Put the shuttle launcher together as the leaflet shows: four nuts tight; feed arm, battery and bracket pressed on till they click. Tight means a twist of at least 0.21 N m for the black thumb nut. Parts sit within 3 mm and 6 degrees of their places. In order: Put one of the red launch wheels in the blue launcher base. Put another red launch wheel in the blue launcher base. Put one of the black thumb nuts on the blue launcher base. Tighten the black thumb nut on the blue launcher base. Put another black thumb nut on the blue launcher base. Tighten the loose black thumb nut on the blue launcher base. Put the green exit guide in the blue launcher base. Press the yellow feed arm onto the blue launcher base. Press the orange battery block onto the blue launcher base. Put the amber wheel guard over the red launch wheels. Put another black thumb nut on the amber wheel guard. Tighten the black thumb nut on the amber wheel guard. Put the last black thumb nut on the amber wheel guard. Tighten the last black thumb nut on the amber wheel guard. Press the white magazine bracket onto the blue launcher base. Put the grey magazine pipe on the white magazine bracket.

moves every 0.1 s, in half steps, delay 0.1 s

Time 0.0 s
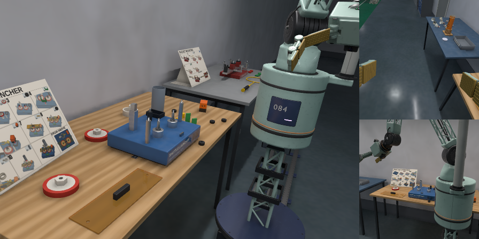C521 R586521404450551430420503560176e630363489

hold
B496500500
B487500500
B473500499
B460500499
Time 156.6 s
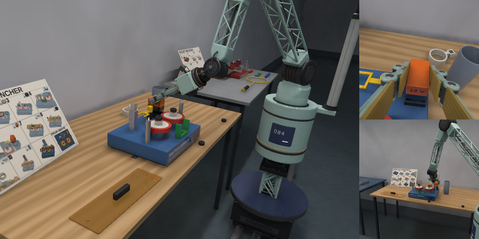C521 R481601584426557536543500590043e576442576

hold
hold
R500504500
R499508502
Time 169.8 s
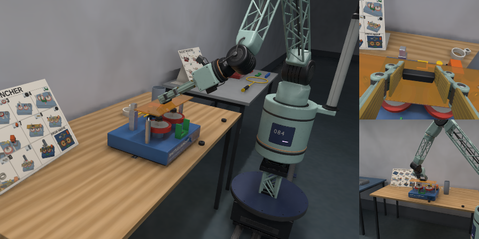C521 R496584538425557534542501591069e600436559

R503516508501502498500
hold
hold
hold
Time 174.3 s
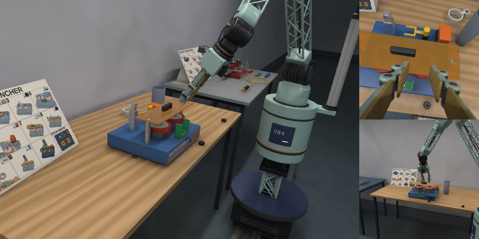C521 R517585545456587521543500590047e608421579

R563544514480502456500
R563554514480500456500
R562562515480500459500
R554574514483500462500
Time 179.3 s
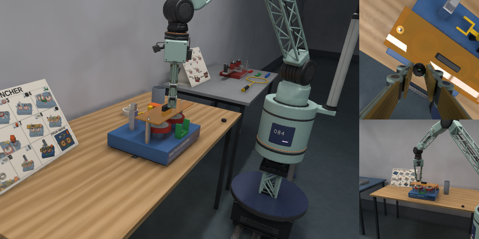C521 R497582520502600502496498600028e579439577

R424520446496476504500
R444520460497482505500
R465518476497488505500
R482516487
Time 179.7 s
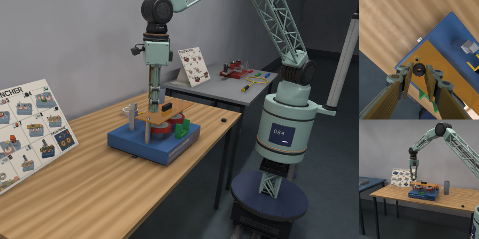C521 R481585509502600502478499598028e568453570

hold
hold
hold
R500502500
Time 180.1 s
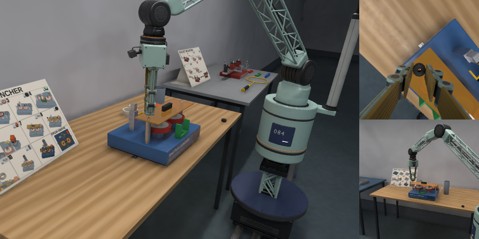C521 R479587507500600501476500597028e567454569

R501506498
R503510499
R503512499
R503512499
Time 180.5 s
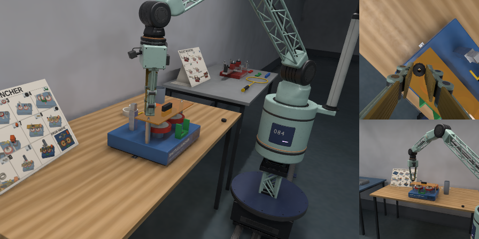C521 R479588507500600501476500597028e567454568

R501512498
R500512500497500501500
R500512500
R500510500
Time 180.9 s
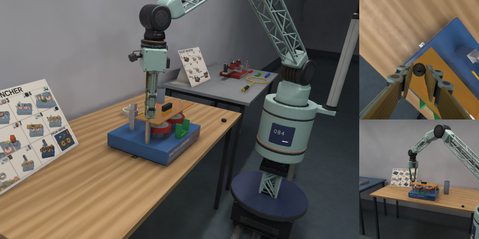C521 R479590507500600500476500597028e566455568

R500512500
R500514500
R500500500
hold
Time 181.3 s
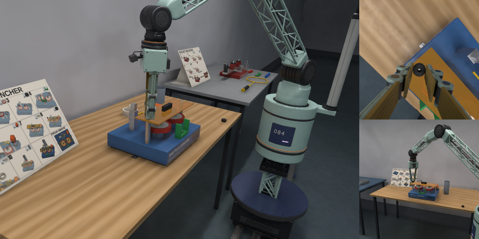C521 R479591507500600500476500597028e566455568

hold
hold
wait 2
R500500500501532498500
R500500500501566498500
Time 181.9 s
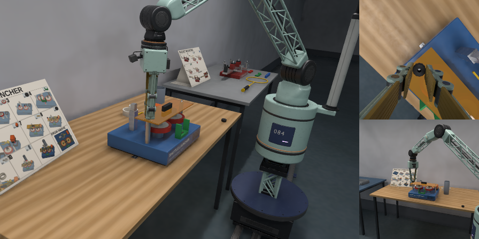C521 R479591507500600500478500597028e567455568

R500500500500582500500
R500500500500582500500
R500500500500582500500
R500500500500582500500
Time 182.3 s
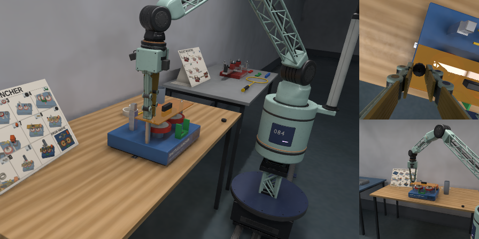C521 R479591507500600500536500593028e566455568

R501502503500582500500
R501502503500582500500
R501502503501582498500
R501500503501582498500
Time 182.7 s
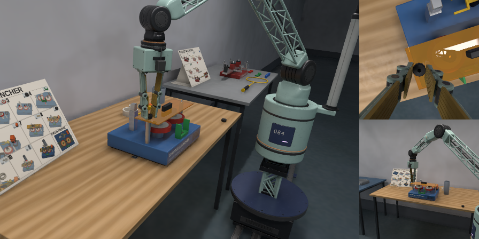C521 R479591507500600499583500556028e566455568

R503500504501582498500
R503502504501582498500
R503502504503582499500
R504500504501582498500
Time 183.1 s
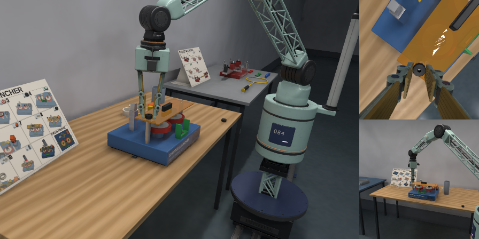C521 R479591507500600499600500500028e566455568

R504500504501582498500
R504500504501582498500
R505502503502582496500
R505502503502582496500
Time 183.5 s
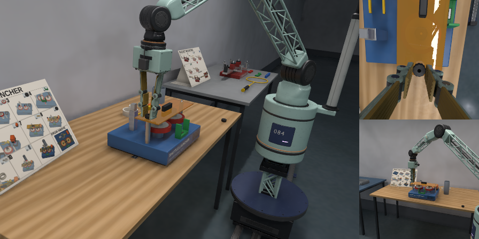C521 R479591507499600499582500443028e566455569

R505502503501582498500
R505500503501582498500
R505500503501582498500
R506500501502582496500
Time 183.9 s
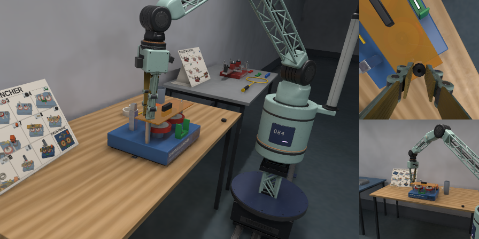C521 R478591507499600499535500406028e566455568

R506500501500582496500
R506502501499582497500
R506502501501582498500
R507500499501582498500
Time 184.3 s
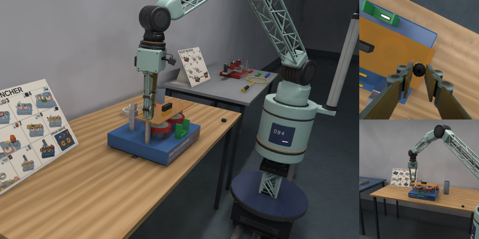C521 R478591507499600500476500403028e566455568

R507500499499582497500
R507500499499582497500
R505500498499582497500
R505500498499568497500
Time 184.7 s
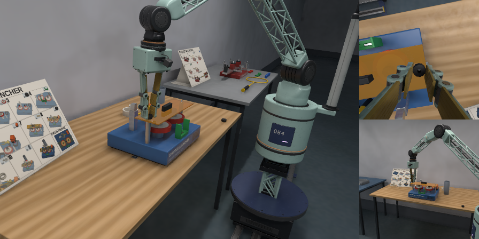C521 R479591507499600500430500429028e566455568

R505500498499546497500
R505500498499532497500
R505500498499528497500
R505500498499526497500
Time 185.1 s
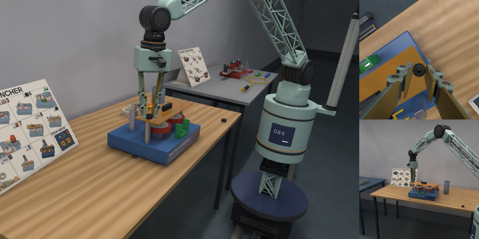C521 R479591507500600500407500463028e566455568

R505500498498526499500
R505500498498536499500
R505500498501558498500
R504500497501576498500
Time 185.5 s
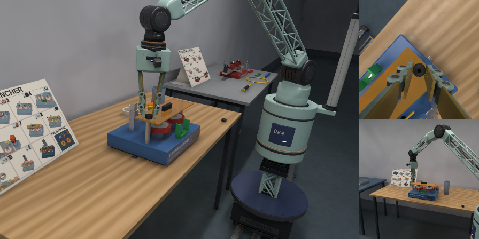C521 R479591508500600500401500487028e566455568

R504500497499582497500
R504500497498574499500
R504500497498556499500
R504500497499536497500
